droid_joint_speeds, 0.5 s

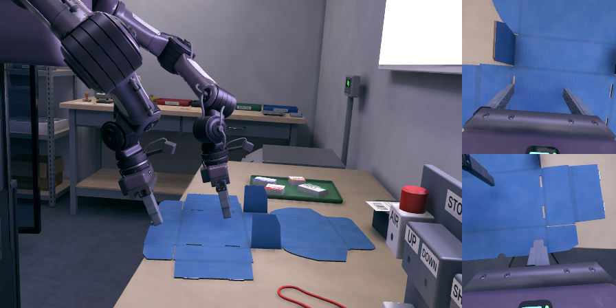R joints 55 37 -109 115 -48 -63 149, 325 -95 53, 39 0 -92, 1 -100 0, 0. L joints 60 23 -96 82 -57 -36 140, 485 67 38, 26 0 -97, 1 -100 0, 101. Torso joints 898. Base. Camera 440 -1073 408, 4 98 -20, 100 -3 6

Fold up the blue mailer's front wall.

[0.03, -0.26, -0.68, -0.21, 0.98, -0.13, -0.33, 1.00, -0.07, -0.08, -0.07, -0.17, 0.16, 0.02, -0.10, 0.00, 0.001, 0.000, 0.000, 0.000]
